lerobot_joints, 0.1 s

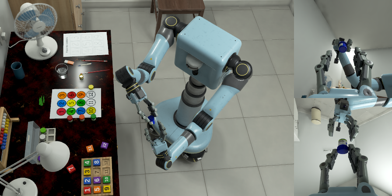R joints 83 -14 65 52 -102 -39, 637 73 411, 14 85 -51, -99 16 -1, 30. L joints 60 -3 39 -31 92 -68, 640 96 354, -10 -48 87, -92 39 11, 60. Torso joints 303. Camera 1324 486 1753, -47 -31 -83, -63 77 7
{"right_j1.pos": 82.7, "right_j2.pos": -13.6, "right_j3.pos": 64.7, "right_j4.pos": 51.5, "right_j5.pos": -102.5, "right_j6.pos": -38.5, "right_grip.pos": 29, "left_j1.pos": 60.2, "left_j2.pos": -3.4, "left_j3.pos": 38.9, "left_j4.pos": -30.8, "left_j5.pos": 92.4, "left_j6.pos": -68.3, "left_grip.pos": 57, "t1.pos": 302.6}

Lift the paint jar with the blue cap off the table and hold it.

{"right_j1.pos": 82.8, "right_j2.pos": -13.7, "right_j3.pos": 64.7, "right_j4.pos": 51.5, "right_j5.pos": -102.5, "right_j6.pos": -38.5, "right_grip.pos": 12, "left_j1.pos": 59.5, "left_j2.pos": -4.4, "left_j3.pos": 42.8, "left_j4.pos": -31.4, "left_j5.pos": 89.3, "left_j6.pos": -67.2, "left_grip.pos": 44, "t1.pos": 302.7}
